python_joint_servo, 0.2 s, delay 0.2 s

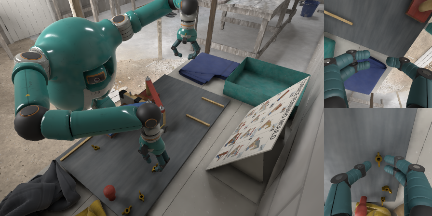R joints 108 56 -75 81 -89 86 -134, 601 -173 55, 2 0 -100, 100 7 2, 26, tips 0 -22 145, 12 21 147, -12 21 147. L joints 113 96 -65 117 -69 98 -109, 428 305 204, 0 -1 -100, -94 -35 1, 28, tips 0 24 129, 12 -22 131, -12 -22 131. Torso joints 377. Base. Camera 871 -473 686, -45 59 -67, 81 59 -2
right.servo_j([1.883, 0.970, -1.308, 1.412, -1.555, 1.507, -2.346])
right.gripper.move(0.026)
right.move_thumb(0.000, -0.022, 0.145)
right.move_index(0.012, 0.021, 0.147)
right.move_middle(-0.012, 0.021, 0.147)
left.servo_j([1.978, 1.667, -1.131, 2.042, -1.203, 1.710, -1.901])
left.gripper.move(0.028)
left.move_thumb(0.000, 0.024, 0.129)
left.move_index(0.012, -0.022, 0.131)
left.move_middle(-0.012, -0.022, 0.131)
torso.move(0.377)
base.move(0.000, 0.000, 0.000)

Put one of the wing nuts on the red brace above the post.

right.servo_j([1.846, 0.956, -1.319, 1.406, -1.580, 1.469, -2.347])
right.move_middle(-0.012, 0.020, 0.146)
left.gripper.move(0.029)
left.move_thumb(0.000, 0.023, 0.129)
